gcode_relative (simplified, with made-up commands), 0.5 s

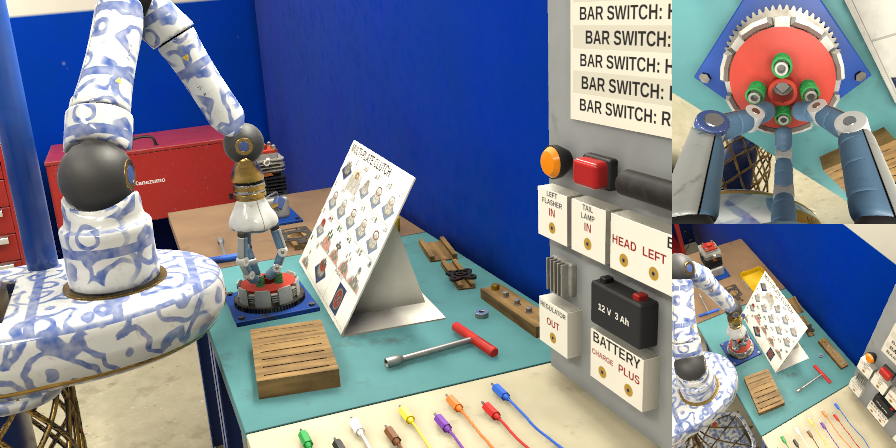R 315 178 875, 0 -1 -100, 26 -97 1, 20, tips 0 -19 146, 16 8 146, -16 9 147. Base. Camera 111 -1178 1355, 25 93 -28, 96 -28 -9

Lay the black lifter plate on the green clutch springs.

G91 G1 X0.0 Y-0.3 Z13.9 A0.0 B0.0 C0.0 S22.7
M100 (thumb) 0.0 -1.3 -0.1
M100 (index) 0.0 0.9 -0.3
M100 (middle) -0.8 1.0 0.0
